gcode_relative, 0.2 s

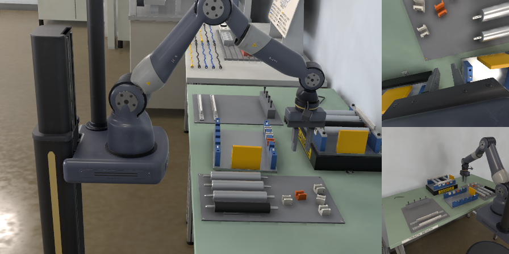R 574 -66 99, 0 1 -100, -100 -6 0, 30. Base. Camera 181 -1448 756, 4 92 -40, 100 -3 4

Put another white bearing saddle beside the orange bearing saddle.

G91 G1 X17.9 Y-41.4 Z-0.8 A-0.4 B-0.2 C2.2 S30.3
